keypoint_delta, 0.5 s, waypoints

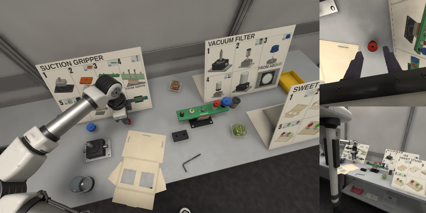R -178 588 279, 0 100 -1, -22 1 98, 44. Base. Camera 655, -3 87 49, 100 4 0

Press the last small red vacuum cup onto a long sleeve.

R501518499499500501499500501 B500500500
